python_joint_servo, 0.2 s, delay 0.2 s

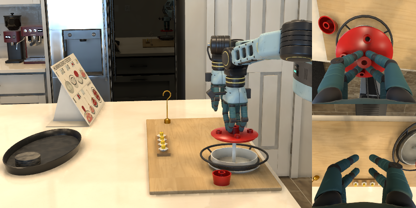R joints 76 39 -72 121 85 -103 -11, 380 -100 154, 0 0 -100, -1 100 0, 22, tips 19 -19 131, 19 19 131, -19 19 131, -19 -19 131. L joints 115 44 -115 125 -79 75 -8, 372 129 141, -1 0 -100, 12 -99 0, 4, tips 19 11 130, 19 -10 130, -19 -9 130, -19 10 130. Torso joints 783. Base. Camera 664 1528 567, -3 -97 -24, -100 4 -2
right.servo_j([1.323, 0.682, -1.261, 2.108, 1.480, -1.794, -0.198])
right.gripper.move(0.022)
right.move_thumb(0.019, -0.019, 0.131)
right.move_index(0.019, 0.019, 0.131)
right.move_middle(-0.019, 0.019, 0.131)
right.move_ring(-0.019, -0.019, 0.131)
left.servo_j([2.008, 0.764, -2.001, 2.181, -1.374, 1.303, -0.131])
left.gripper.move(0.004)
left.move_thumb(0.019, 0.011, 0.130)
left.move_index(0.019, -0.010, 0.130)
left.move_middle(-0.019, -0.009, 0.130)
left.move_ring(-0.019, 0.010, 0.130)
torso.move(0.783)
base.move(0.000, 0.000, 0.000)

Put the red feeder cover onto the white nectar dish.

right.move_thumb(0.019, -0.018, 0.131)
right.move_index(0.019, 0.018, 0.131)
left.servo_j([1.936, 0.745, -2.051, 2.175, -1.471, 1.237, -0.101])
left.gripper.move(0.000)
left.move_thumb(0.018, 0.005, 0.127)
left.move_index(0.019, 0.002, 0.124)
left.move_middle(-0.019, 0.002, 0.125)
left.move_ring(-0.019, -0.002, 0.124)
